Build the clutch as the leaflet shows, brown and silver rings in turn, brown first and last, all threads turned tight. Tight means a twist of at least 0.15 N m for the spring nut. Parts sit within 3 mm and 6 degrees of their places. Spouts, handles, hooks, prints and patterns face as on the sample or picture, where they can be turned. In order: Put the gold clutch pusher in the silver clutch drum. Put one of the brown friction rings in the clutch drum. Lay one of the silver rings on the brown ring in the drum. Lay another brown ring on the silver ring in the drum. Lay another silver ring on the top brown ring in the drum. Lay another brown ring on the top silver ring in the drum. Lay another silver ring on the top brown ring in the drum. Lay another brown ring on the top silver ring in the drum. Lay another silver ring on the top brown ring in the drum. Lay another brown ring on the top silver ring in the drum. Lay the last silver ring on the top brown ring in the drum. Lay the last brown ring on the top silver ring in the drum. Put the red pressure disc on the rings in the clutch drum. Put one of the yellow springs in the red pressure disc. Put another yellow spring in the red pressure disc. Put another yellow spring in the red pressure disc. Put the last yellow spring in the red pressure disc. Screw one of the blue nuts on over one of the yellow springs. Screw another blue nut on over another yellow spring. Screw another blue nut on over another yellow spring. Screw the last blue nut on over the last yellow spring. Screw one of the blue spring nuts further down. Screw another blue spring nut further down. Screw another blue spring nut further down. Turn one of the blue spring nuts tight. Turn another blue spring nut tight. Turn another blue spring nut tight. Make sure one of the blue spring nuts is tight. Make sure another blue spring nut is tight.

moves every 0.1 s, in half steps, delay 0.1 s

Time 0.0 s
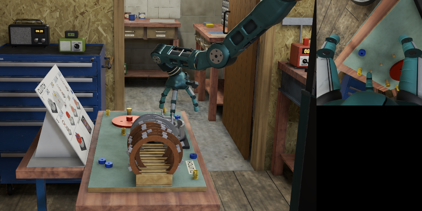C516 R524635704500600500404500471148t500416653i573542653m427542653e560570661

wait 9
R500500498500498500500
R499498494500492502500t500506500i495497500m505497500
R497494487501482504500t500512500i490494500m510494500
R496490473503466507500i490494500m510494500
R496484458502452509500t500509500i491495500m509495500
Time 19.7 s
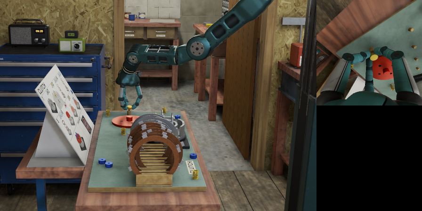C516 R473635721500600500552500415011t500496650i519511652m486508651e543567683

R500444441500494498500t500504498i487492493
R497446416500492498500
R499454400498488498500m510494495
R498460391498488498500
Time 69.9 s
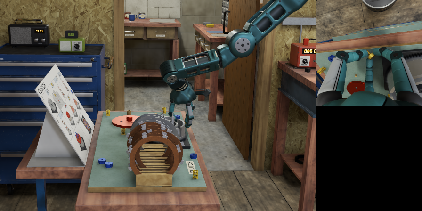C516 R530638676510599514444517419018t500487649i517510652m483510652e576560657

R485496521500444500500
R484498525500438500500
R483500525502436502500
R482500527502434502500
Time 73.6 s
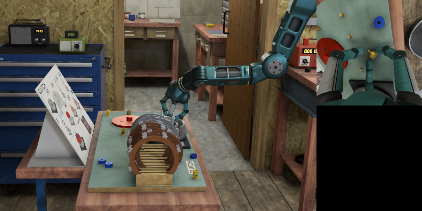C516 R517640693474593526567537436037t500473652i523513653m477513652e608579663

R503500496522500521500
R505500497522500521500
R505500497522500523500
R503502496522500523500
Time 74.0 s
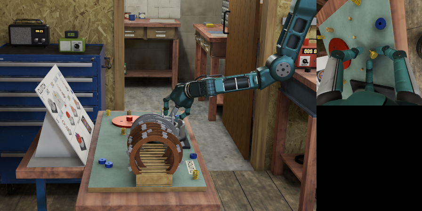C516 R517639693460583539560556442037t500473652i523513653m477513652e613581661

R503502496522500523500
R503502496520500523500
R503502496520500521500
R501502496518500520500
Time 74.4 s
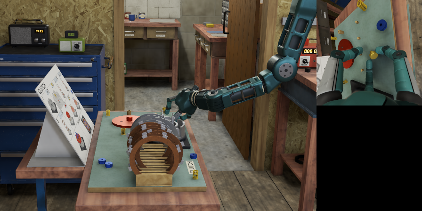C516 R518640692448569551549573452037t500473652i523513653m477513652e614581659

R501504496517500518500
R500504498514500513500
R500502500509500508500
hold
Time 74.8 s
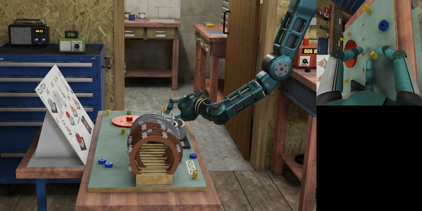C516 R518640692440555558540584462037t500473652i523513653m477513652e608579658

hold
R500500500500500500500
hold
hold
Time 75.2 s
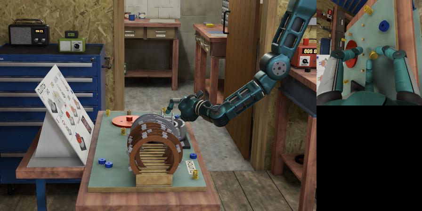C516 R518640692439553559538585463037t500473652i523513653m477513652e607579657

R502500500500492500500
R504500503500488500500t500502500i497499500m502499500
R505502503500490500500t500505500i496497500m504498500
hold
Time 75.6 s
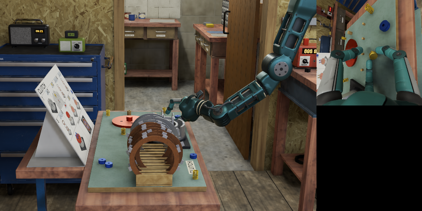C516 R518640692437553556540585465036t500474652i523513653m477513652e610580658

Rt500505500i495497500m504498500
Rt500505500i495497500m504498500
Rt500501500i499499500m501499500
Rt500503498i495497497m505497497
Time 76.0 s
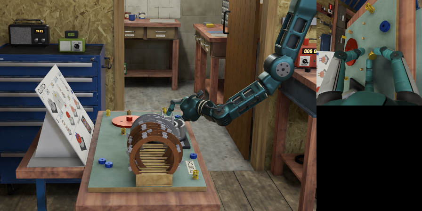C516 R518640692436553555541585466025t500480652i518510653m481511653e611580659

Rt500505497i491495495m509495495
Rt500507497i489494494m511494495
Rt500505498
Rt500502499
